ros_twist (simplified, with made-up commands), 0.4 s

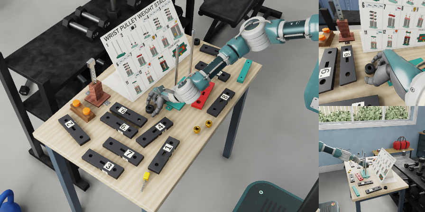R 629 108 15, 29 40 -87, 81 -58 0, 34, tips 16 13 124, 15 80 125, 6 44 75, -10 40 66, -21 39 60. Base. Camera 54 882 1108, 38 -55 -75, -82 -57 0

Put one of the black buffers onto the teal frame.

twist: {linear: {x: 0.000, y: -0.001, z: 0.000}, angular: {x: 0.00, y: 0.00, z: 0.00}}
gripper: {position: 0.026}
thumb: {thumb_x: -0.001, thumb_y: 0.016, thumb_z: 0.000}
index: {index_x: -0.003, index_y: -0.013, index_z: 0.000}
middle: {middle_x: 0.000, middle_y: 0.000, middle_z: 0.000}
ring: {ring_x: 0.000, ring_y: 0.000, ring_z: 0.000}
little: {little_x: 0.000, little_y: 0.000, little_z: 0.000}
cmd_vel: {linear: {x: 0.000, y: 0.000}, angular: {z: 0.000}}
